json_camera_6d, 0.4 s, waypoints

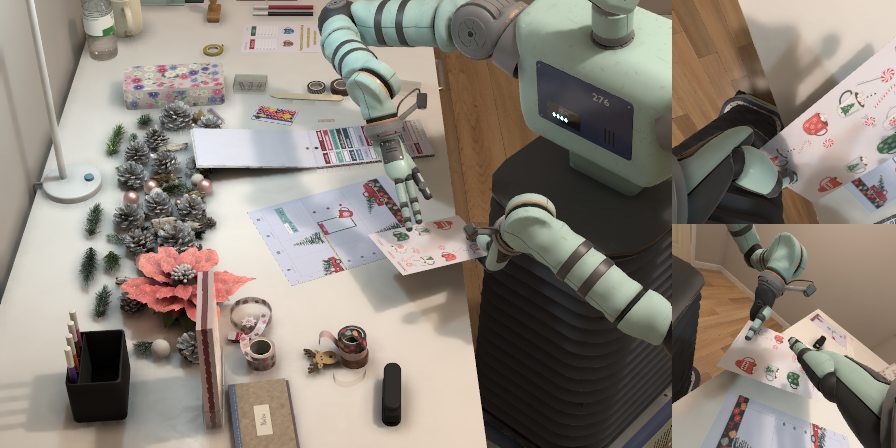R 121 -44 1927, 19 71 68, 13 67 -73, 23, tips 46 87 62, 22 118 85, 4 129 86. L 229 28 1899, -44 -34 83, -21 -86 -46, 0, tips 12 -35 103, 18 -40 105, 5 -43 105. Camera 1300, 0 -77 -64
{"right": {"position": [0.121, -0.044, 1.927], "rotation": [0.973, -0.225, -0.039, 0.126, 0.671, -0.731], "gripper": 0.023, "thumb": [0.046, 0.087, 0.062], "index": [0.022, 0.118, 0.085], "middle": [0.004, 0.129, 0.086]}, "left": {"position": [0.229, 0.028, 1.899], "rotation": [-0.873, 0.381, -0.304, -0.215, -0.861, -0.462], "gripper": 0.000, "thumb": [0.012, -0.035, 0.103], "index": [0.018, -0.040, 0.105], "middle": [0.005, -0.043, 0.105]}}

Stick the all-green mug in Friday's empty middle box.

{"right": {"position": [0.095, -0.053, 1.995], "rotation": [0.950, -0.307, -0.066, 0.124, 0.561, -0.818], "gripper": 0.024, "thumb": [0.047, 0.088, 0.062], "index": [0.023, 0.120, 0.082], "middle": [0.004, 0.129, 0.086]}, "left": {"position": [0.206, -0.002, 1.946], "rotation": [-0.846, 0.451, -0.285, -0.355, -0.875, -0.329], "gripper": 0.000, "thumb": [0.020, -0.069, 0.081], "index": [0.014, -0.016, 0.089], "middle": [0.004, -0.030, 0.097]}}
